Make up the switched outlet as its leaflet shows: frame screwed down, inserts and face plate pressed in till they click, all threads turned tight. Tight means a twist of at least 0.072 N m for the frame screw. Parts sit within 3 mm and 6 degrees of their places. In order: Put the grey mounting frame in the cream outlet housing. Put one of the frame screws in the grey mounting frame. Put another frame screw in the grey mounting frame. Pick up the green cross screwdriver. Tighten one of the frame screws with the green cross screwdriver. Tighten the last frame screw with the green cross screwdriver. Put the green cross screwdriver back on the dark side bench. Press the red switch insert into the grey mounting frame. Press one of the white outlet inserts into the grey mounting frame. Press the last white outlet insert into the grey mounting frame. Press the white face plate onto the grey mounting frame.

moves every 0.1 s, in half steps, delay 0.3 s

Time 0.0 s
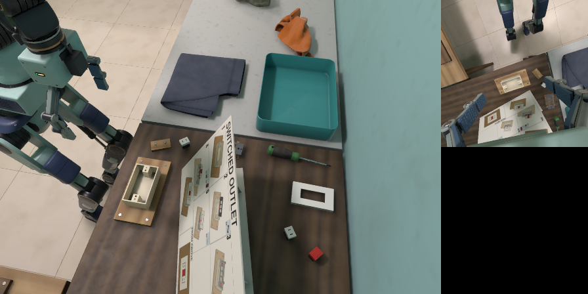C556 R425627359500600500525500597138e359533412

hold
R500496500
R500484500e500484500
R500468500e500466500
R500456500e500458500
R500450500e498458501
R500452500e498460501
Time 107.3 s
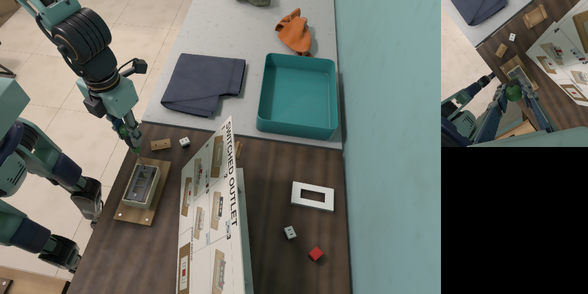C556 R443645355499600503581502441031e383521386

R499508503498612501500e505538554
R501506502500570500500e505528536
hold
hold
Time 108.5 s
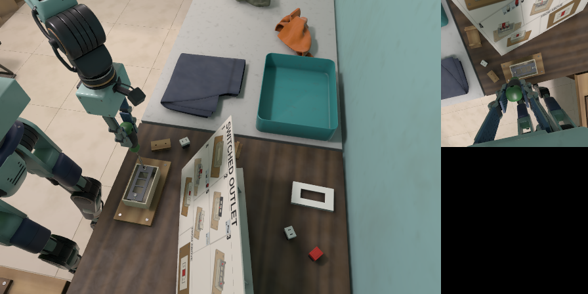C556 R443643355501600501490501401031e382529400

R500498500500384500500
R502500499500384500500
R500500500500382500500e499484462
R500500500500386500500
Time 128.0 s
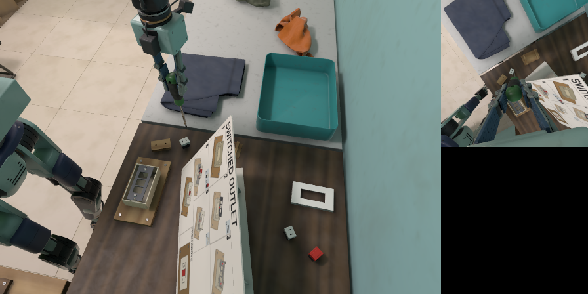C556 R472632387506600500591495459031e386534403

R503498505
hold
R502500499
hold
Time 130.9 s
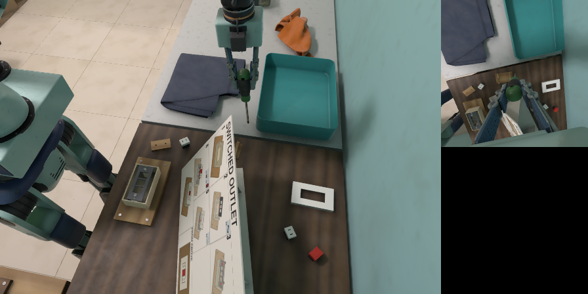C556 R519634388513599499599487499031e428539400

R584508466486442487500
R582508467485442488500
R584506466483442488500
R586508465481442489500
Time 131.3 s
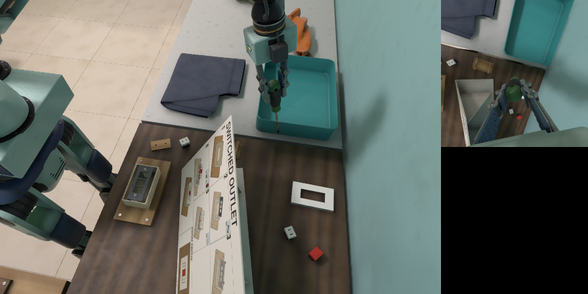C556 R537636380521598498587482545031e440547393

R583510465481442489500
R578516467481446489500
R569526472482452491500
R549546482487466493500
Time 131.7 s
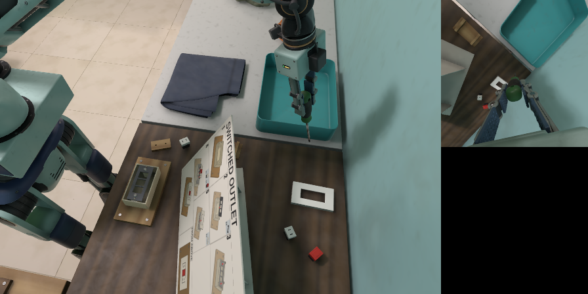C556 R556638372529596496558485580031e451558382

R527560491495484494500
R511560499498494496500
R503558501499498498500
R501548502
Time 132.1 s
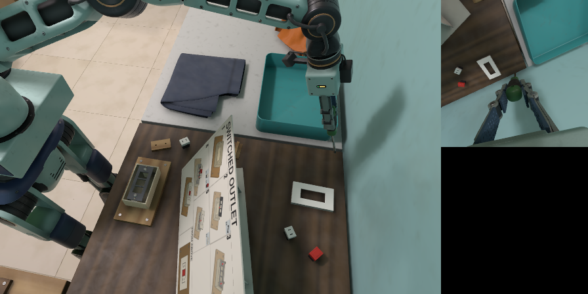C556 R569646367535594496530493595031e457570375

R498538501
R500524500
R500516500
hold
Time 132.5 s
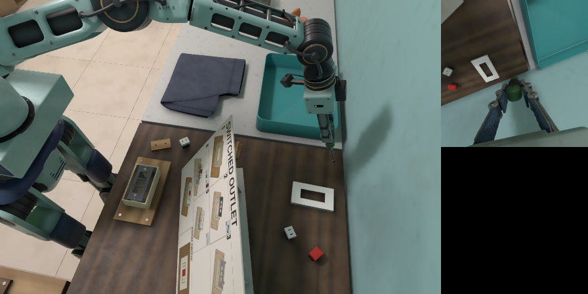C556 R570657366536593496528493596031e458574375

hold
hold
hold
R498508501
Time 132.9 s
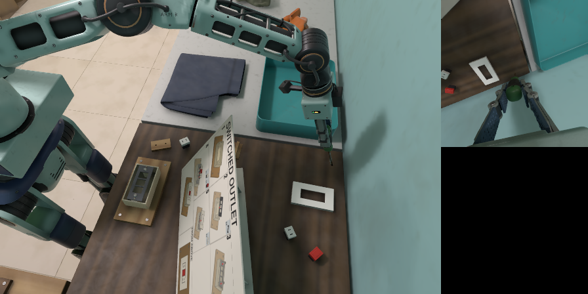C556 R570661367537593496528493596031e459576375

R494516501
R479522506500500504500
R463524515502500508500
R451532518504500512500e490486525
R448544517504498516500
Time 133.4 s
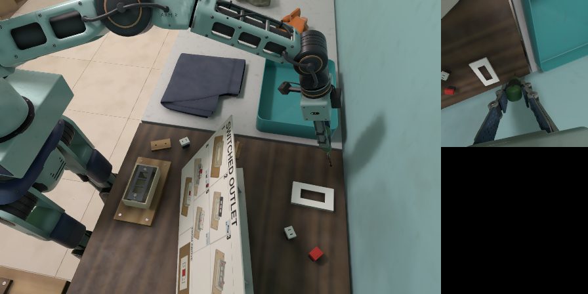C556 R569663367536593496528493596031e458575376

R454548515503498514500
R460544514502500513500
R462544513502500513500
R466548513502500513500
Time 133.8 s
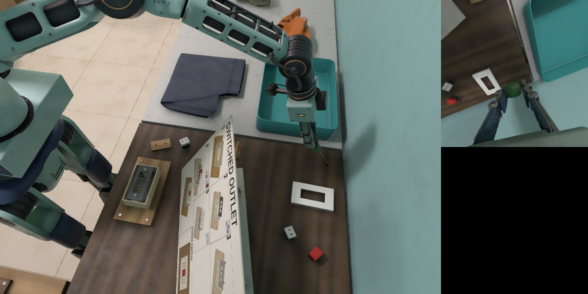C556 R560668370532595498528493596031e456571381

R470550511503500510500
R474552511503500510500
R480554510504500512500
R484554508504500512500
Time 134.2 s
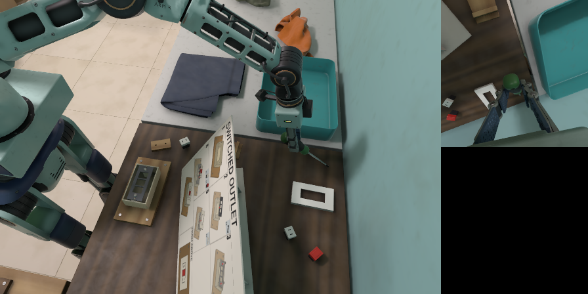C556 R552679373525597499528494596031e456573383

R489550505503500510500
R495542503503500510500
R497528504
R499518503502500504500
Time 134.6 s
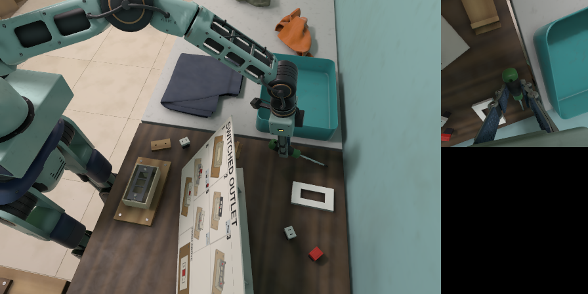C556 R548689375518598501528494596031e457579382

hold
hold
hold
R500502500501500502515
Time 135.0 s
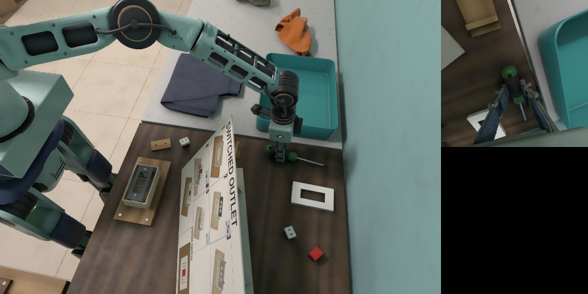C556 R547696376514599502529494596031e459587380

hold
hold
hold
hold
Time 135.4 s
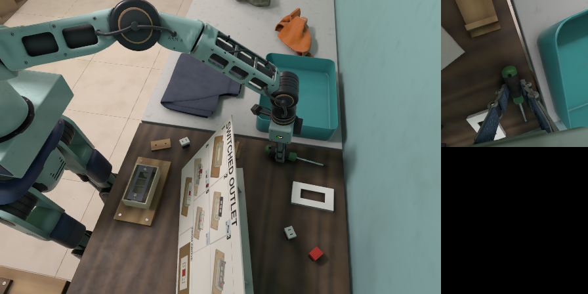C556 R547696376514599502529494596041e459587379

hold
R500486500
R500470500
R500444500500498500500
R500422496498496501504
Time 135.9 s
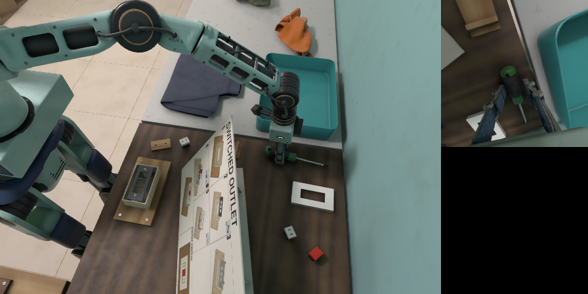C556 R547696376513599503529494596046e459587379

R503422483495484498500
R504434469490470498500
R505466457487460500500e496482488
R508490449486454498500e503496487
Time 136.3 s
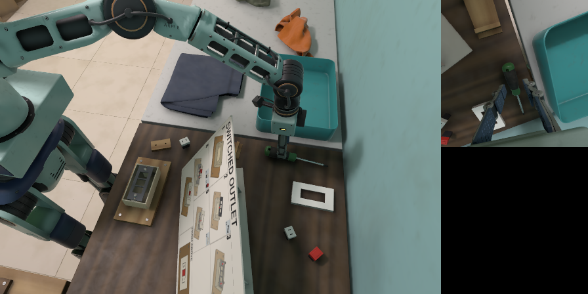C556 R547685375513599502527494596046e458579380

R509502446483452497500
R509502448483452497500
R508500449484452499500
R508500449483454502500
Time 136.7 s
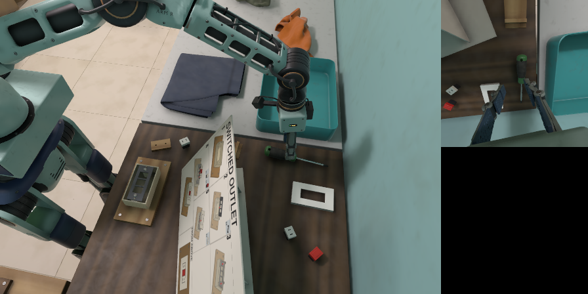C556 R549676365516599497494504600050e457573377

R508500449482454500500
R508502449482452500500
R507502447481452503500
R507500447481454503500
